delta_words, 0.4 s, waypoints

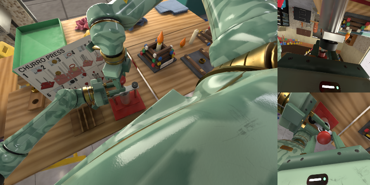R -74 347 241, 0 100 0, 19 0 98, 54. L -78 394 239, 91 17 38, -39 0 92, 26. Base. Head -39 62. Camera 613, 0 88 47, 100 0 0

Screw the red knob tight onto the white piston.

R right 0 tipaway 0 close 40 L right 0 close 26 B500500500
